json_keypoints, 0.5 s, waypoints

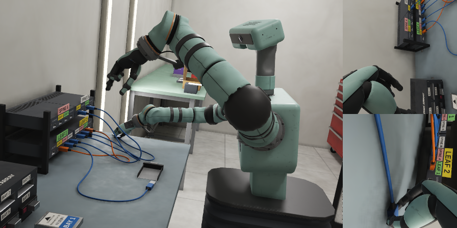R 618 -416 13, 47 -53 -71, 74 67 0, 7, tips 13 25 105, 13 54 106, 5 37 62. L 447 344 385, 28 40 -87, -82 57 0, 26, tips 13 -13 104, 13 -66 106, 5 -37 63. Base. Camera 204 1256 561, 10 -97 -23, -98 -13 11
{"right": {"points": [561.7, -353.1, 98.1, 608.3, -425.4, 13.4, 628.4, -407.3, 13.3], "thumb": [12.8, 25.4, 105.0], "index": [12.6, 53.6, 105.7], "middle": [5.2, 36.6, 62.5]}, "left": {"points": [413.0, 295.0, 489.1, 428.2, 356.7, 384.7, 466.0, 330.4, 384.8], "thumb": [12.7, -12.7, 104.3], "index": [12.9, -66.0, 105.6], "middle": [5.2, -36.7, 62.8]}, "base": [0.0, 0.0, 0.000]}

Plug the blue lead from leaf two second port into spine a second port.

{"right": {"points": [557.8, -358.0, 157.7, 611.2, -424.3, 72.5, 625.2, -409.9, 72.5], "thumb": [14.4, 42.4, 98.7], "index": [15.5, 37.6, 99.4], "middle": [5.2, 36.7, 57.6]}, "left": {"points": [413.1, 295.0, 489.1, 428.4, 356.6, 384.7, 466.1, 330.4, 384.8], "thumb": [12.8, -12.6, 104.3], "index": [12.8, -65.6, 105.5], "middle": [5.2, -36.7, 62.4]}}
